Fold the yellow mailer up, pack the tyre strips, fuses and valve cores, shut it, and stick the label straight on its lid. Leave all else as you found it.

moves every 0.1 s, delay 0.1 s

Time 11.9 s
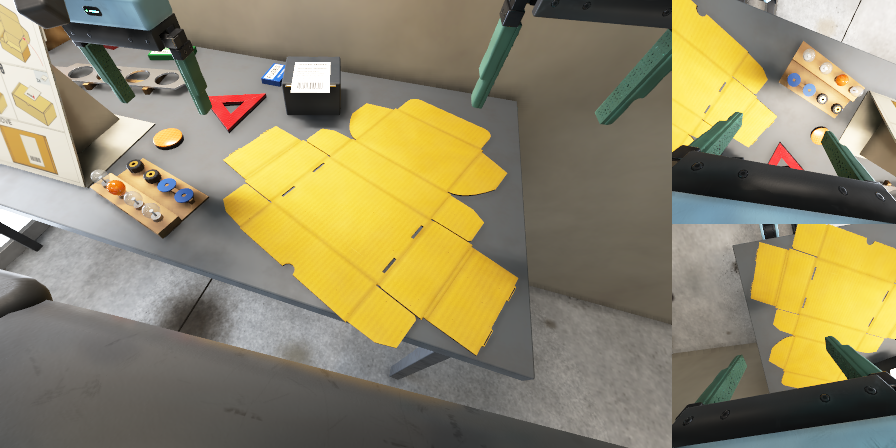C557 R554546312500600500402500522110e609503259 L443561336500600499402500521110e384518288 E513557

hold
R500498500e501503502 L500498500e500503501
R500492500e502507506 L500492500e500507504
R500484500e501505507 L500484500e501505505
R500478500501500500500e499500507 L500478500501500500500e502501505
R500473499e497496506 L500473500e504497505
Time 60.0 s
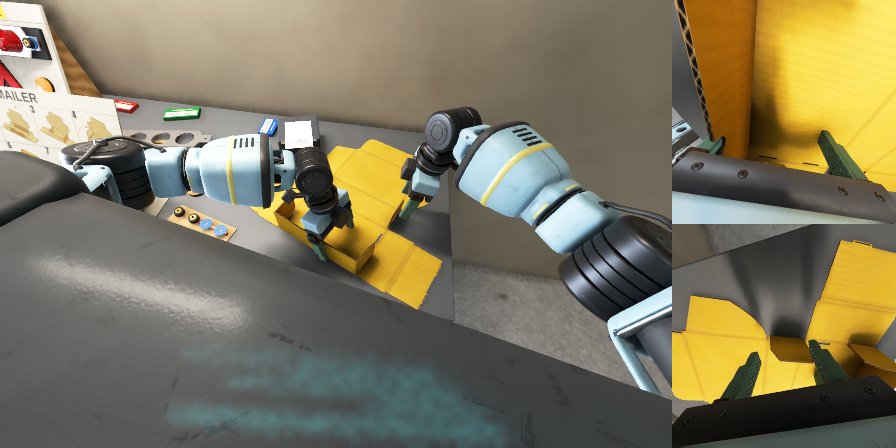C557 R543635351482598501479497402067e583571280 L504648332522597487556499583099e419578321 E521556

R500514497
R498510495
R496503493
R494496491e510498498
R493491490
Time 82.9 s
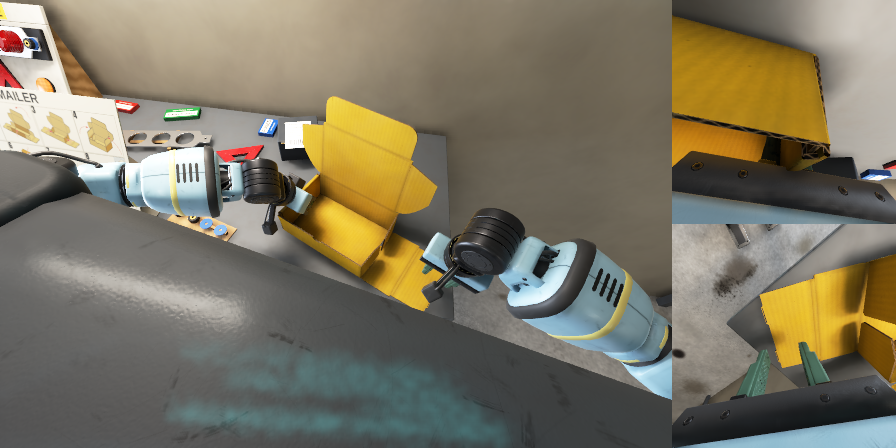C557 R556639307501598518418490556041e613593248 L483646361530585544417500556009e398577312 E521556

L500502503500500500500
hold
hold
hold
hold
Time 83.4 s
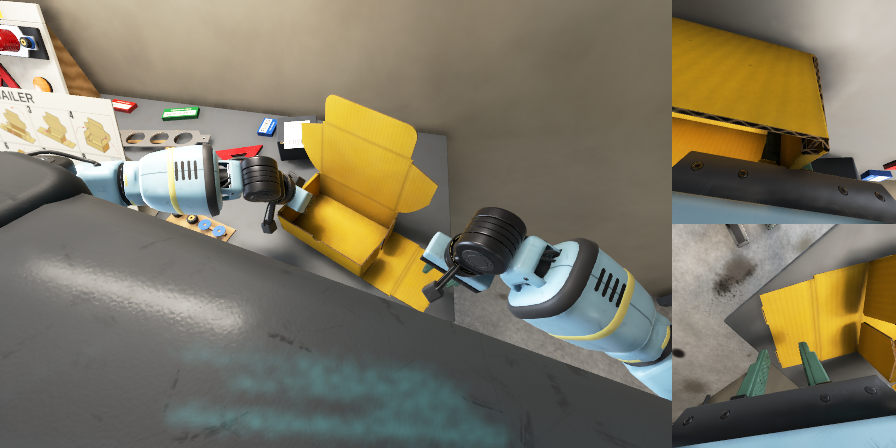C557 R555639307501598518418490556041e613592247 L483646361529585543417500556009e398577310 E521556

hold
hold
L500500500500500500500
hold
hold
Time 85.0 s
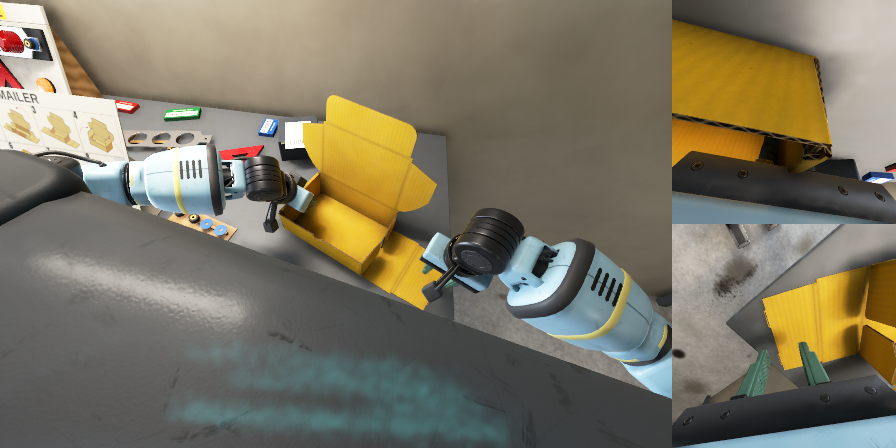C557 R556640307501598518418490556041e613593248 L484647362529586542418500557013e399577312 E521556

R500499502 L499524499
hold
hold
hold
hold
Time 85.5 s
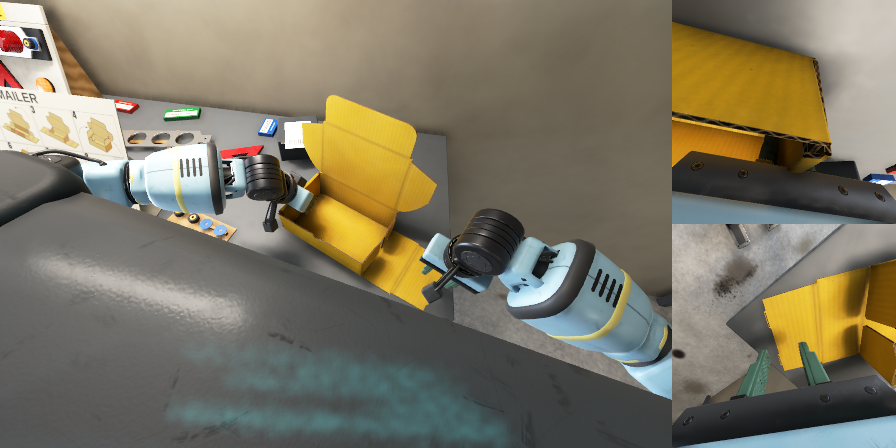C557 R555640307500598518418490556041e613593247 L483647362528587541418500557013e399577312 E521556

hold
hold
hold
hold
hold
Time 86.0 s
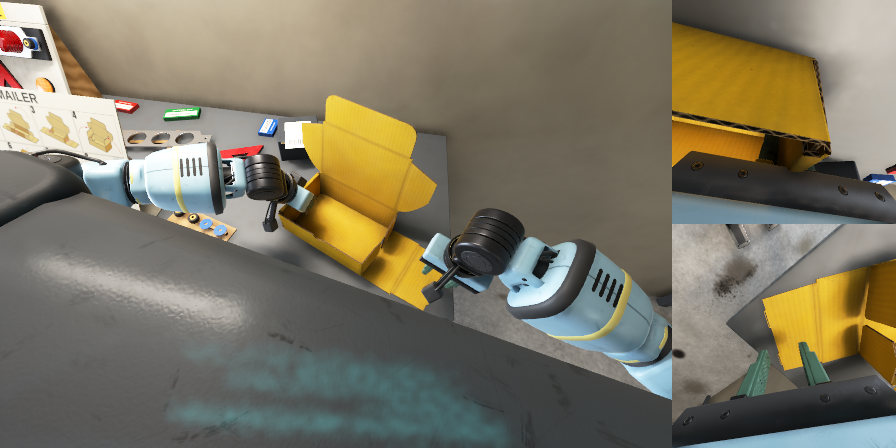C557 R555640307501598518418490556041e613593247 L483647361528587540418500557013e399577312 E521556

hold
hold
hold
hold
hold
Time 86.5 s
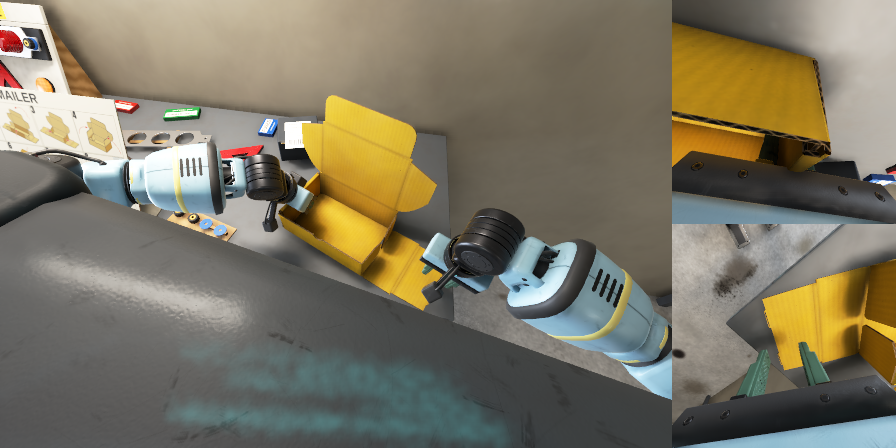C557 R555640307501598518418490556041e613593247 L483647361528587540418500557013e399577312 E521556

hold
hold
hold
hold
R502511504 L499521499
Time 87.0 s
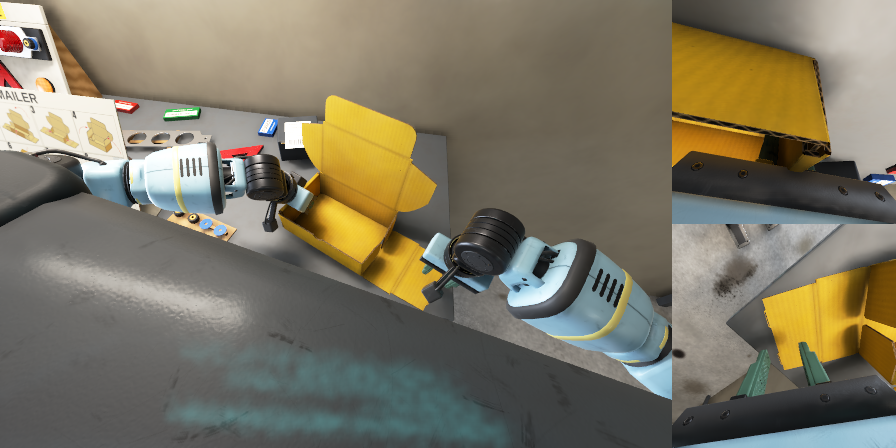C557 R555640307501598518418490556041e613593247 L483647361528587540418500557013e399577312 E521556

R503522506 L499518499
R499523506 L499516499
R495516506 L499514499505499497495
R492509506
R491503506 L499515499
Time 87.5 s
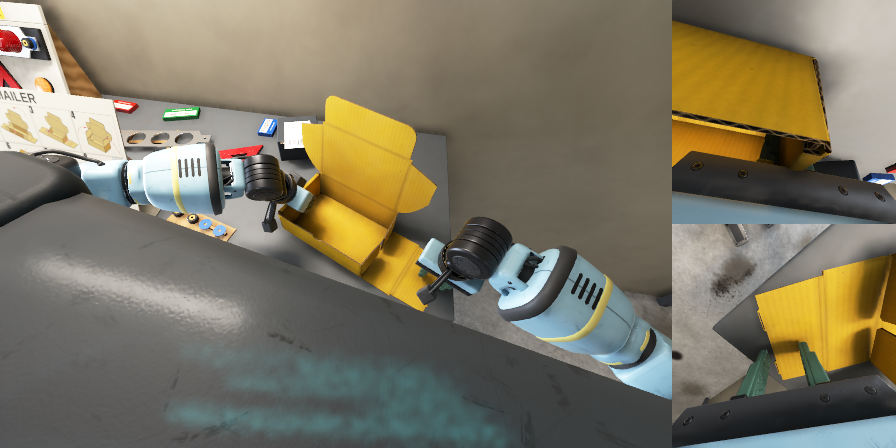C557 R555648308501598518418490556041e611595246 L483647361528587541418500557010e399577311 E521556

R492499505500500500500
R493497505500500499500
R493493505498500497500
R492489505496499495500
R491485506498499497500
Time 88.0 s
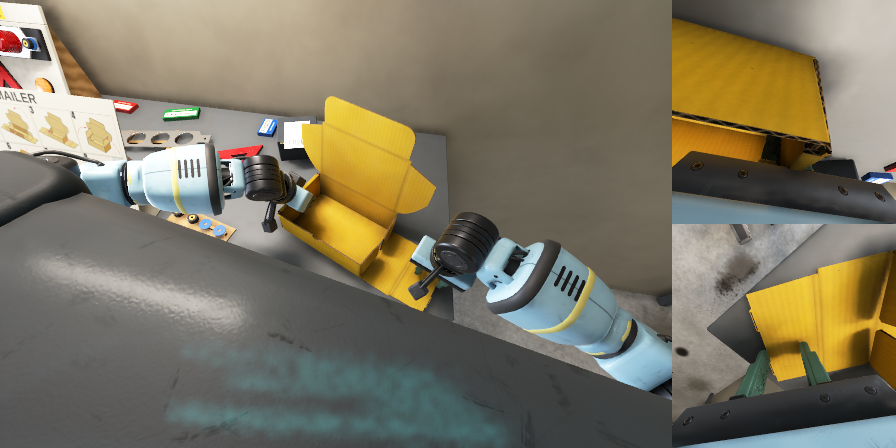C557 R554648310504599516418495557042e608595250 L483647361528586542417500556010e398577311 E521556

R492482506501500502500
R488478508504500506500
R482477512506500509500
R477480516506500510500e496497507
R474485518506500509500e492498509
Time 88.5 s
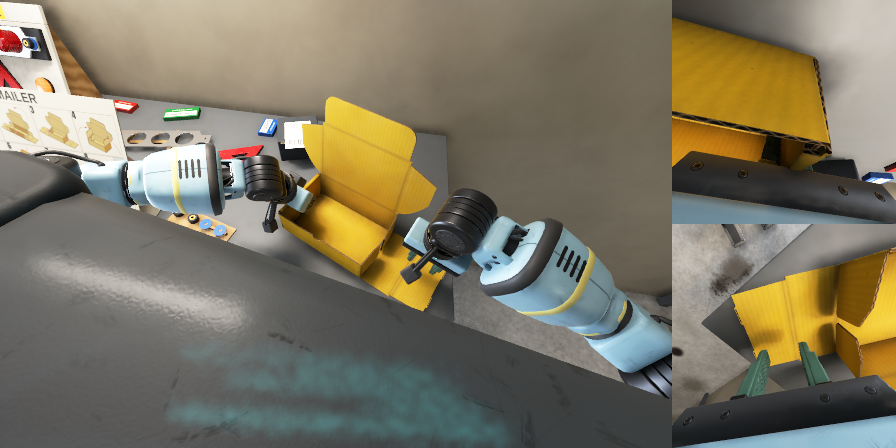C557 R547636314500598519418489556041e605593255 L483647361528586542418500557010e399577311 E521556

R472492520506500508500e487502509
R476498518505500507500
R502493499500500502500
R531485479497500496497
R546492469
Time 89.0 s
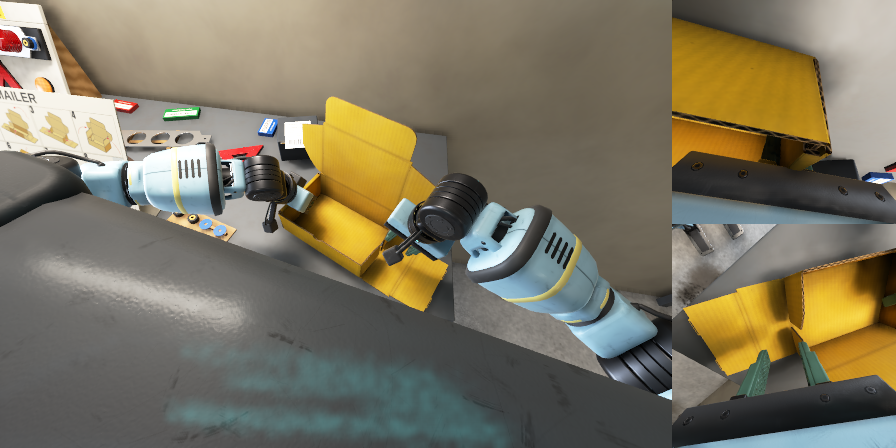C557 R537630320488596526420475555041e602593258 L484647361528586542418500557010e399577311 E521556

R547507468499500499474
R540517473e534499460
R531523480500500501485e526499464
R518535488
R506542497500500501492
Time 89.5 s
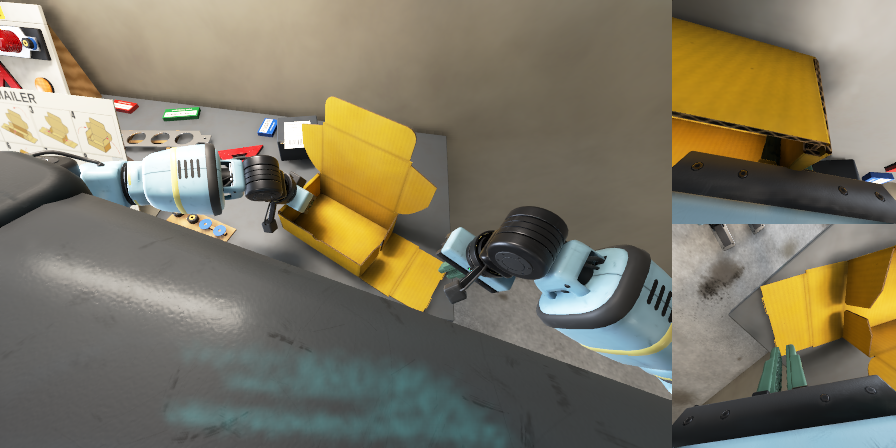C557 R559633305491596525419478555008e620591239 L483647361529586542418500557010e399577311 E521556

R492533506501500502500
R482518514503500504500
R479507521509500513500
R480501524513500519500
R486500523505500508500
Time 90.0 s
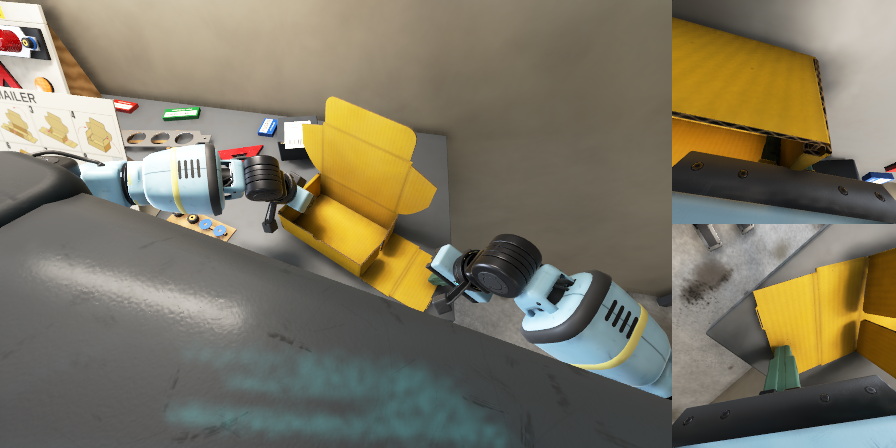C557 R555647309481593531422466553000e617598235 L484647361529586542418500557010e399577311 E521556

R489501521494500492500
R489503516489500483500e475494546
R492502509488500482500e475491542
R494501505492500488500
R495499505497501495500
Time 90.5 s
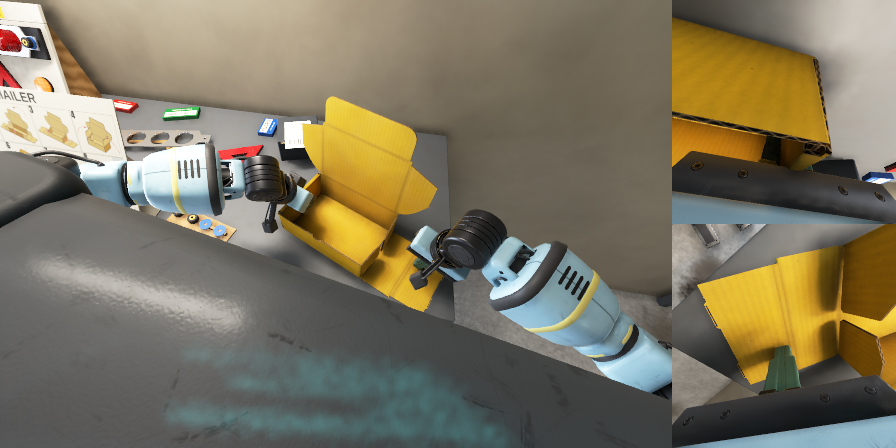C557 R549648318491597524419479555000e607597249 L484647361529586542418500557010e399577311 E521556

R497495503503501500500
R498489502508501505510
R498485501514501511509
R498483501520502515520
R497485502522504518500
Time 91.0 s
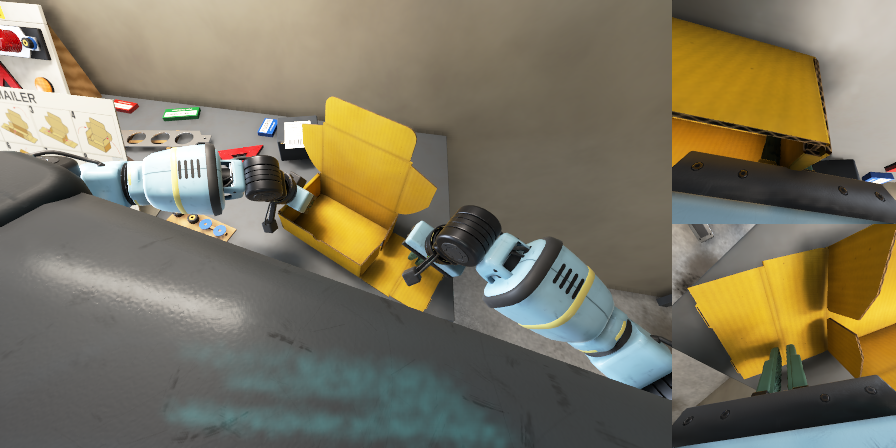C557 R547643319488594533421471554008e608598247 L483647361529586542418500557010e399577311 E521556

R494488505522505518537
R489492508520505516500
R485495511517505512520
R483494512512506505500e484516494
R482491512507506499500
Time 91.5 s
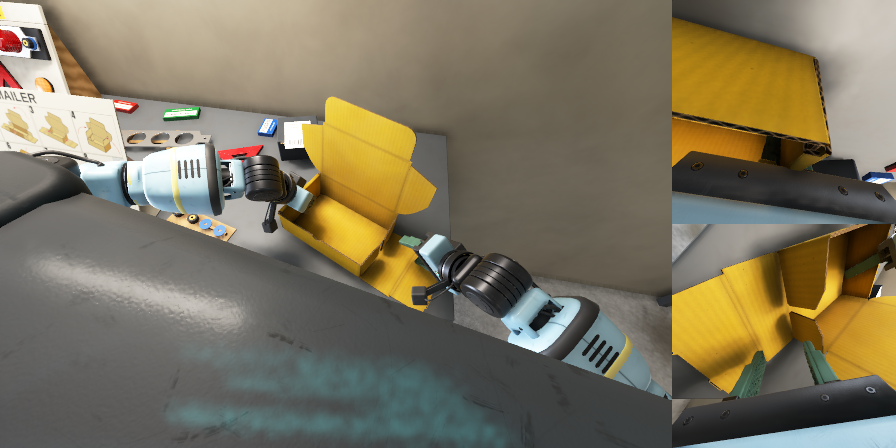C557 R543637322469568566440432541058e611606229 L483647361529586542418500557010e399577311 E521556

R481490513502505494500
R482492514499504491500
R482493514495503485500
R482493513492503481497
R485494511492502484500
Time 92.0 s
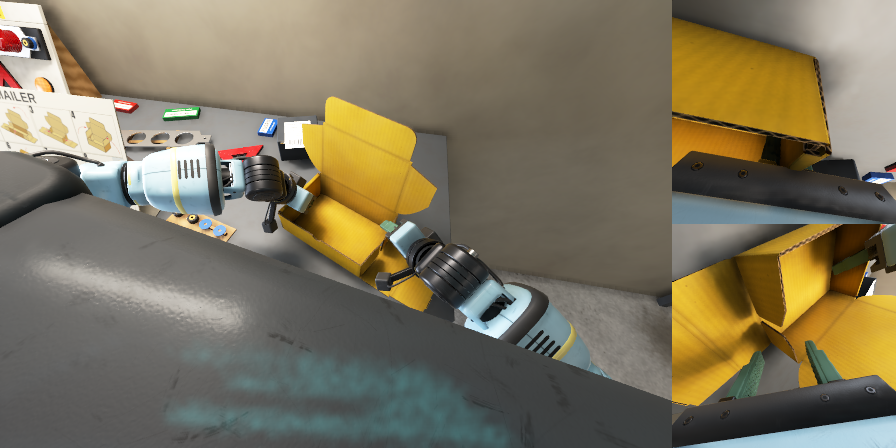C557 R533632329483569571434439544058e598610240 L483647361529586542418500557010e399577311 E521556

R489498508493501489500
R492500506495501491500e485491521
R493499505496500492500
R495500505497500495500
R497501503498500498500
